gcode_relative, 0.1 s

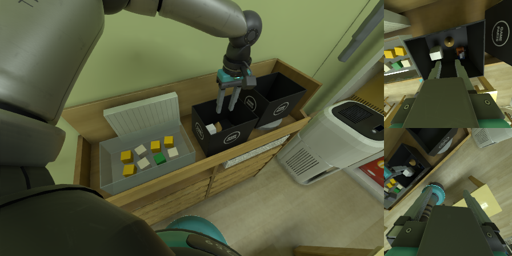R 450 -191 382, 0 0 -100, 0 -100 0, 80. L 452 53 170, 0 0 -100, 61 -79 0, 35. Camera 81 28 501, 58 23 -78, 37 -93 0

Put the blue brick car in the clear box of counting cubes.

T1 G91 G1 X0.2 Y-0.1 Z0.7
T2 G91 G1 X4.9 Y-15.6 Z-9.9 A0.0 B0.0 C1.8 S35.4
